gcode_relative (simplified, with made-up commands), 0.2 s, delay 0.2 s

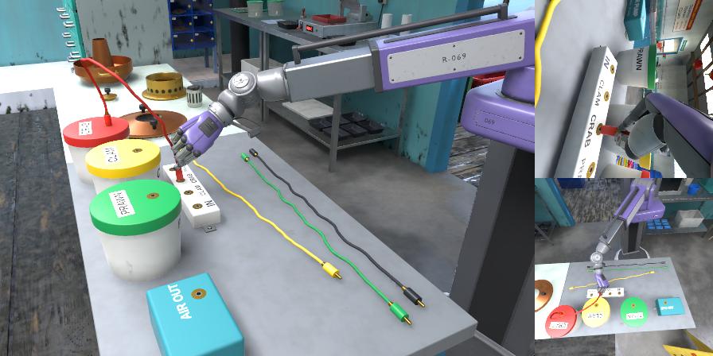R 663 -479 81, 44 -56 -71, 78 62 0, 0, tips 15 41 121, 17 58 121, 7 33 71, -8 29 64, -17 31 57. Base. Camera 1045 359 521, -54 -70 -47, -80 61 0

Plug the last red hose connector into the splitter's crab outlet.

G91 G1 X-1.5 Y-0.7 Z-3.0
